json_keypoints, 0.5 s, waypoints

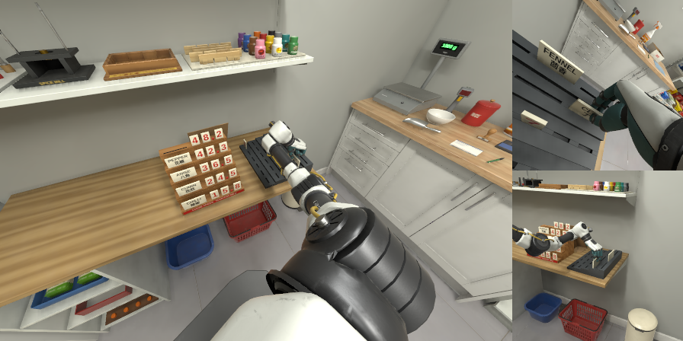R 389 -678 97, -2 -5 -100, -34 -94 5, 4, tips 15 37 125, 24 55 126, 6 56 126, -10 40 66, -22 39 59. Base. Head -45 46. Camera 49 -63 686, 49 -49 -72, -70 -71 0
{"arm": {"points": [391.4, -671.9, 216.9, 393.2, -666.7, 96.5, 385.2, -689.0, 97.7], "thumb": [15.2, 36.8, 124.8], "index": [23.6, 55.5, 125.6], "middle": [6.3, 55.7, 125.7], "ring": [-10.0, 39.8, 66.1], "little": [-21.6, 39.2, 59.1]}, "base": [0.0, 0.0, 0.000], "head": [-0.781, 0.798]}

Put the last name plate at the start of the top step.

{"arm": {"points": [395.3, -666.3, 241.8, 396.4, -662.6, 121.4, 389.7, -681.5, 122.4], "thumb": [16.2, 50.1, 120.6], "index": [22.8, 50.9, 123.2], "middle": [6.3, 50.1, 122.9], "ring": [-9.9, 40.2, 61.4], "little": [-20.6, 39.2, 56.1]}, "head": [-0.779, 0.798]}
